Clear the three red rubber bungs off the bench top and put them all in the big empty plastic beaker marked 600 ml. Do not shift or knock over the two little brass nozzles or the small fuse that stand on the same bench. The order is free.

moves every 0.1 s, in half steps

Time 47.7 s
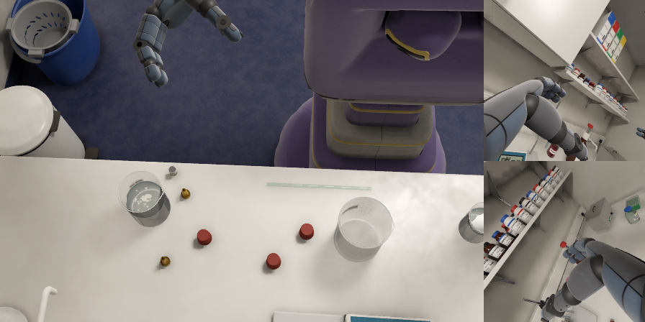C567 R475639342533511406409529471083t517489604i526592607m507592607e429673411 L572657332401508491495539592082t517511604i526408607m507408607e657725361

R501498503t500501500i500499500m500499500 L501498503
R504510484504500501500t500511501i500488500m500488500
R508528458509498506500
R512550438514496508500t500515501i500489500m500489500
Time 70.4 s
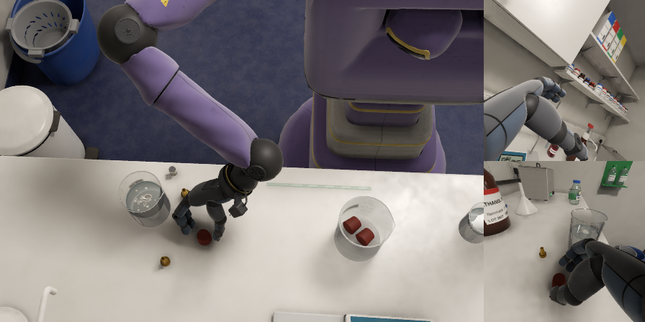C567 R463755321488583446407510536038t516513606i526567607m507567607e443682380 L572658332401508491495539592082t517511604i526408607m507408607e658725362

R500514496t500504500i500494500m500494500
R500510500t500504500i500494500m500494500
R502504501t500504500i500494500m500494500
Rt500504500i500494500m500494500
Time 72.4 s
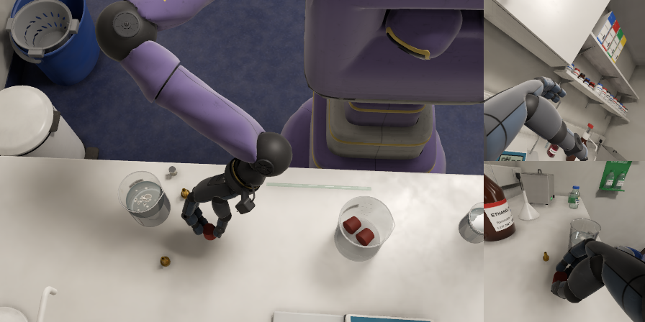C567 R467746321488583446407511536016t518520606i526552607m507552607e444679380 L572658332401508491495539592082t517511604i526408607m507408607e658725362

R535464499501490503500t499510498i500491497
R557454497501486503500
R574452497502480505500m500495498
R586454495502474505500t499511497
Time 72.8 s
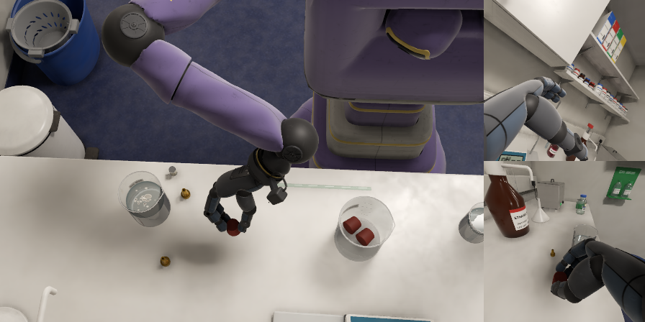C567 R478737320492584446404508526017t518520606i526552607m507552607e448675375 L572658332401508491495539592082t517511604i526408607m507408607e658725362

R590456495502472505500
R592456496503470508500e547472456
R592460496503468508500e554460457
R592462496503468508500e561452460 Le499500497
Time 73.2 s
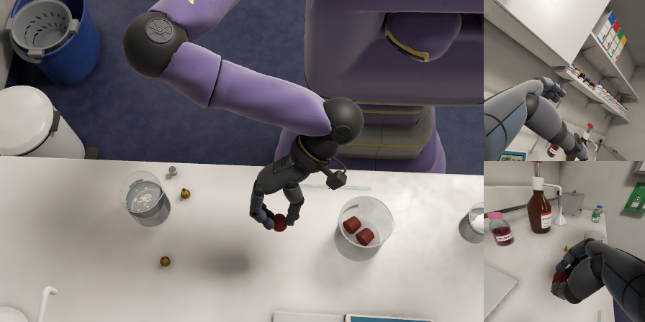C567 R500728318501585447400502501017t518520605i526552607m507552607e458669367 L572658332401508491495539592082t517511604i526408607m507408607e657726360

R592464496502470505500e562460464
R596468497502472505500e567460466
R594478496502474505500e575464468
R589484492502478505500e569474472
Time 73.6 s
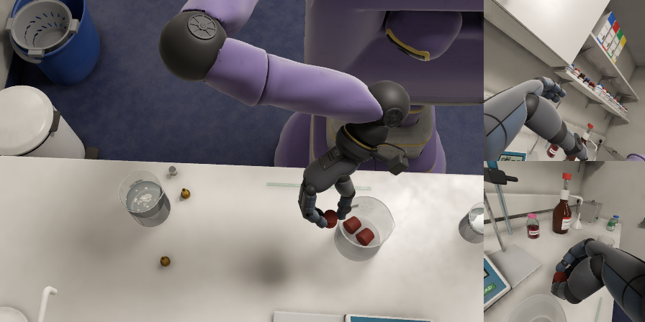C567 R521722317508586449402497481017t518520605i526552607m507552607e473660359 L572657332401508491495539592082t517511604i526408607m507408607e657725361

R579494495503482503500e563490476
R565504498502488501500
R548508500500494500500
R525506501
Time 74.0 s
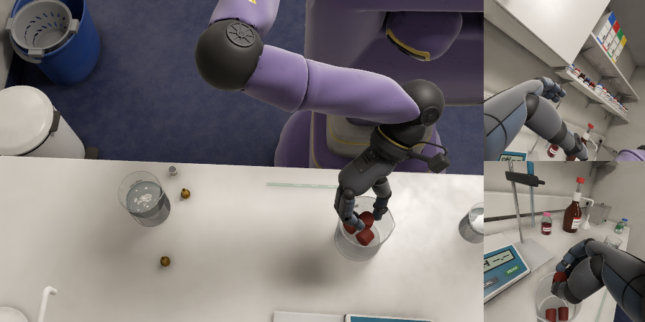C567 R534724317510587451404496473017t518520605i526552607m507552607e485660355 L572658332401508491495539592082t517511604i526408607m507408607e657726361

hold
R499498502
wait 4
Rt498511498
hold
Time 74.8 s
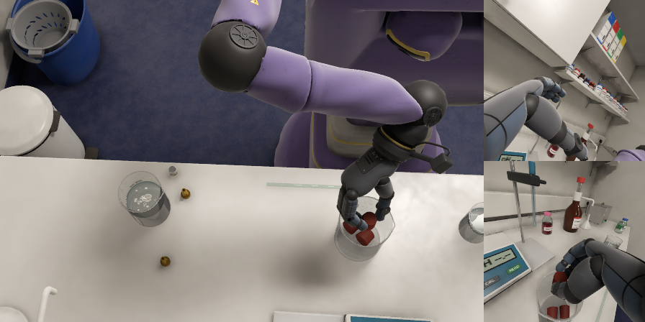C567 R534724317510587451404496473017t517520605i526552607m507552607e486660355 L572658332401508491495539592082t517511604i526408607m507408607e657726361

R497498503
hold
hold
hold
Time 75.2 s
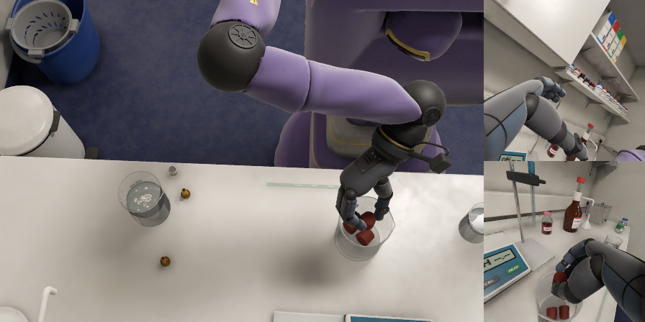C567 R534724317510587451404496473017t517519606i526552607m507552607e485660355 L572658332401508491495539592082t517511604i526408607m507408607e657726361

R506516502
R512534503t499509498i500494497m500497499
R510540502t500503499i500498499m500499499
R504530501498502499500t500499500i500501500m500501500
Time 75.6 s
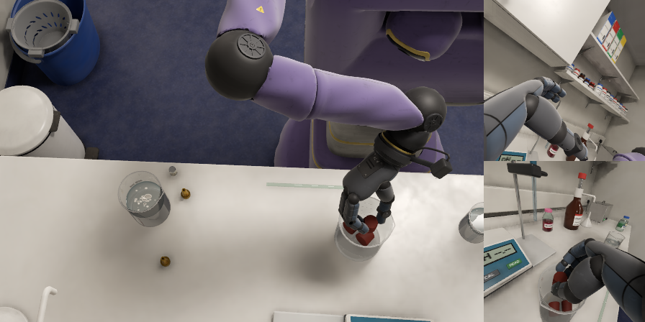C567 R535730317510587451404496473018t517519606i526552607m507552607e488664353 L572658332401508491495539592082t517511604i526408607m507408607e657726361

R499516504t500497500i500503500m500503500
Rt500495500i500505500m500505500
Rt500495500i500509500m500511500
Rt500499500m500508500
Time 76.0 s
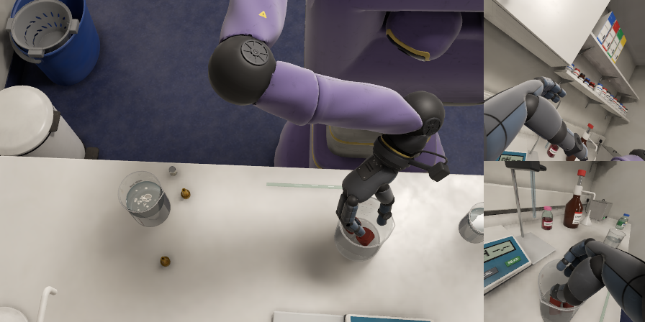C567 R535732317510586450403496474028t517514606i526558607m507558607e488666353 L572658332401508491495539592082t517511604i526408607m507408607e657726361

Rt500503500
hold
Rt500503500
R499488502t500492500i500509500m500509500
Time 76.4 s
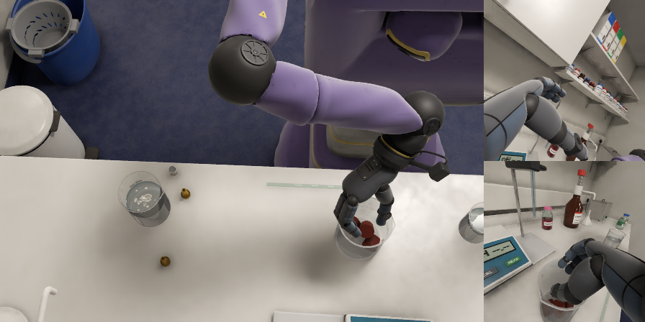C567 R535732317510586450403497474031t517517606i526563607m507563607e488666353 L572658332401508491495539592082t517511604i526408607m507408607e657726361

R499464504t500480500i500520500m500520500
R497440512e493454512
R493426529i500511499m500511499e494428521
R488424551e494414530
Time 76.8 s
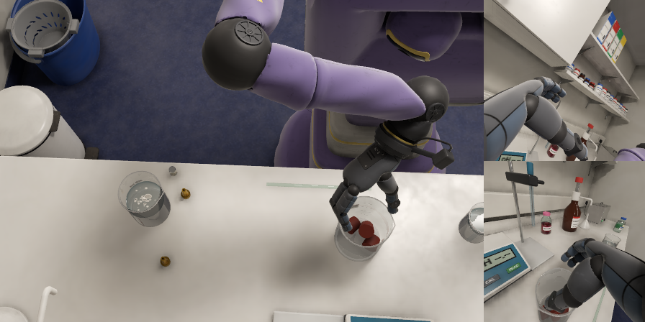C567 R535721319510586450403497474067t517499606i526582607m507582607e487656355 L572658332401508491495539592082t517511604i526408607m507408607e657726361

R483432571e496412537
R478446582e495418541
R478458584e490438537
R480468578e493448534
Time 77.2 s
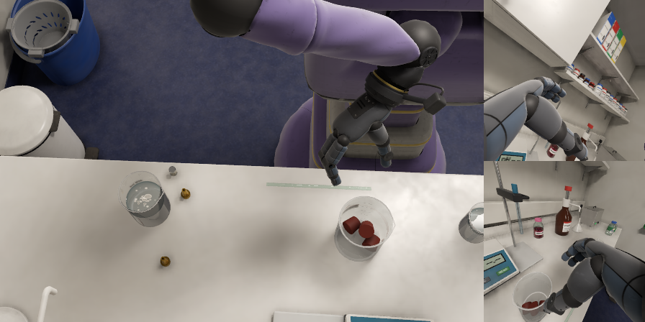C567 R530709335511586450403497474070t517497606i526583606m507583606e485639364 L572658332401508491495539592082t517511604i526408607m507408607e657726361

R482476568e500454532
R486482551
R494490526
hold
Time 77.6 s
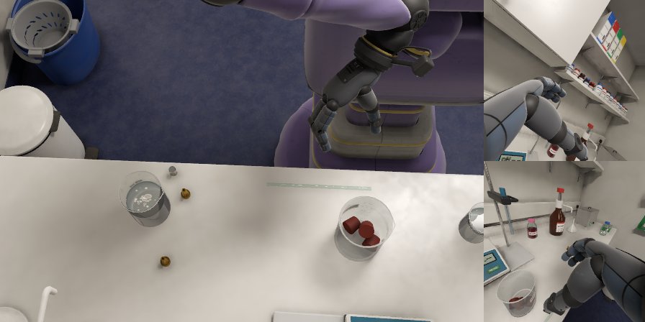C567 R527706346510586450403497474070t517497606i526583606m507583606e485632369 L572658332401508491495539592082t517511604i526408607m507408607e657726361

hold
hold
hold
hold
R500498504
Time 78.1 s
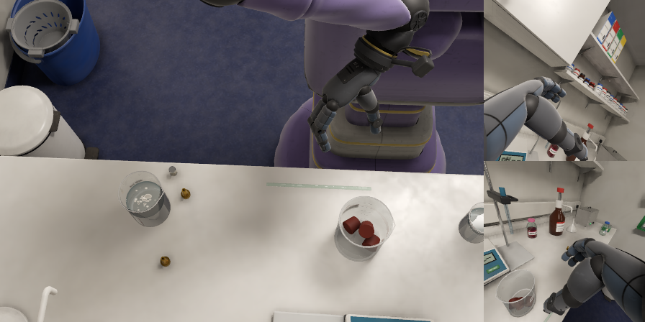C567 R527706345510586450403497474070t517497606i526583606m507583606e485632369 L572658332401508491495539592082t517511604i526408607m507408607e657726361

R502498505
hold
hold
R499498502
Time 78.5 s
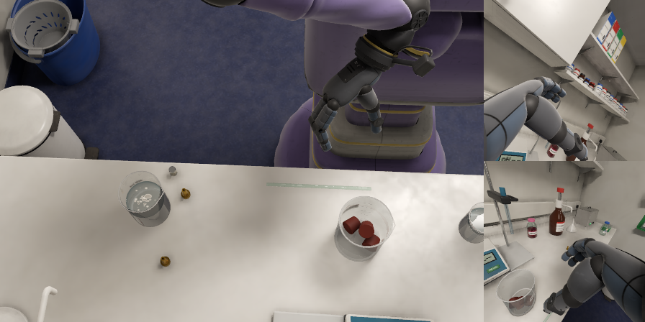C567 R528706346510586450403497474070t517497606i526583606m507583606e485632369 L572658332401508491495539592082t517511604i526408607m507408607e657726361

hold
hold
hold
hold
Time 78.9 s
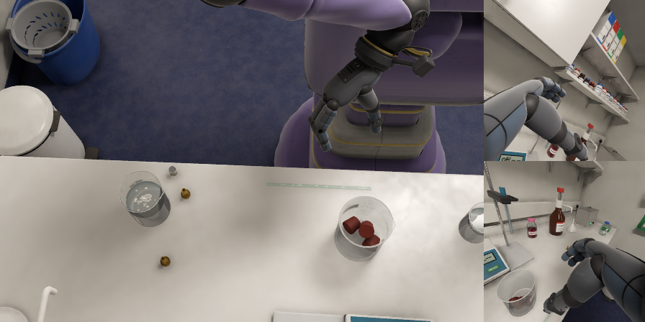C567 R528706346510586450403497474070t517497606i526583606m507583606e485632368 L572658332401508491495539592082t517511604i526408607m507408607e657726361

hold
hold
hold
hold
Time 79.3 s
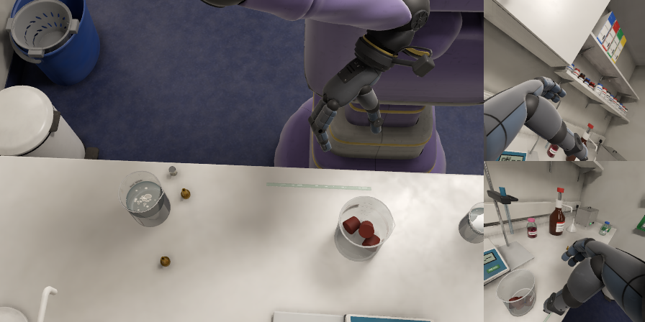C567 R528706346510586450403497474070t517497606i526583606m507583606e485632368 L572658332401508491495539592082t517511604i526408607m507408607e657726361

done
